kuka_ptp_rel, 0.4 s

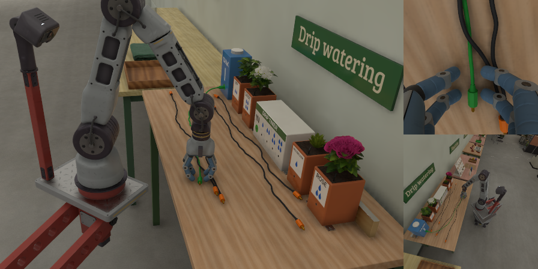R joints 59 10 140 4 31 -3, 485 -285 16, 3 2 -100, 50 -86 0, 27, tips 18 -22 147, 18 22 147, -18 22 147, -18 -22 147. Torso joints 329. Base. Camera -491 -859 777, 76 45 -47, 52 -85 4

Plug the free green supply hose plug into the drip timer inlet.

PTP_REL {A1 -0.22, A2 0.11, A3 0.01, A4 0.01, A5 -0.13, A6 0.20}
GRIP(27.3)
SET_index({index_x 0.0, index_y -0.2, index_z -1.5})
